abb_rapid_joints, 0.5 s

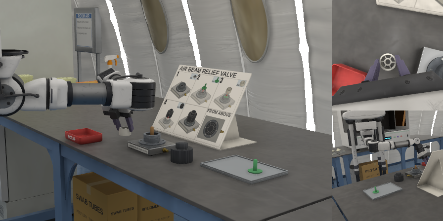R joints 4 87 -91 100 -117 71 54, 668 457 57, 34 37 -87, 73 -68 0, 42. Torso joints 643. Base. Camera 230 -1321 464, 31 93 -18, 95 -32 0
MoveAbsJ [3.6,86.8,-90.6,100.5,-117.0,71.1,54.0], vmax, fine, tool0;
g_MoveTo 42.4;
Set_torso [643.2];
Set_base [0.0,0.0,0.0];

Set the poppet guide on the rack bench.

MoveAbsJ [3.4,84.5,-93.0,100.1,-120.1,69.1,55.1], vmax, fine, tool0;
g_MoveTo 31.2;
Set_base [0.1,0.0,0.0];
